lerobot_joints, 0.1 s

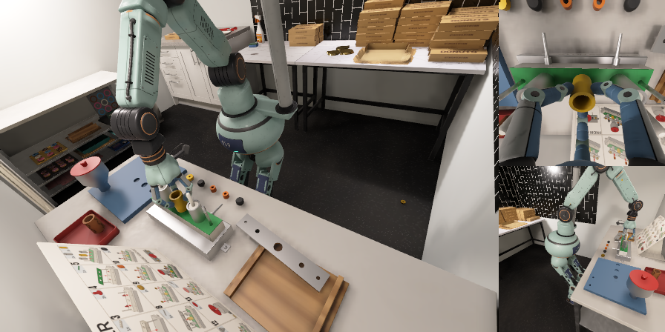R joints -18 26 104 -4 43 -40, 449 153 931, 0 0 -100, 49 87 0, 32, tips 0 -22 146, 20 12 146, -22 14 146. Torso joints 271. Base. Camera 633 653 1397, -54 -53 -65, -58 79 -17
{"j1.pos": -18.4, "j2.pos": 25.5, "j3.pos": 103.6, "j4.pos": -3.9, "j5.pos": 43.4, "j6.pos": -39.8, "grip.pos": 22, "thumb_x.pos": 0.0, "thumb_y.pos": -22.5, "thumb_z.pos": 146.1, "index_x.pos": 19.8, "index_y.pos": 12.3, "index_z.pos": 145.6, "middle_x.pos": -21.8, "middle_y.pos": 14.1, "middle_z.pos": 146.3, "t1.pos": 271.0, "forward.pos": 0.0, "left.pos": 0.0, "turn_left.pos": 0.0}

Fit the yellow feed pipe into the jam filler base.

{"j1.pos": -18.4, "j2.pos": 25.8, "j3.pos": 103.7, "j4.pos": -3.9, "j5.pos": 43.0, "j6.pos": -39.8, "grip.pos": 13, "thumb_x.pos": 0.0, "thumb_y.pos": -19.5, "thumb_z.pos": 145.1, "index_x.pos": 15.8, "index_y.pos": 10.3, "index_z.pos": 144.6, "middle_x.pos": -16.8, "middle_y.pos": 11.1, "middle_z.pos": 145.3, "t1.pos": 271.0, "forward.pos": 0.0, "left.pos": 0.0, "turn_left.pos": 0.0}
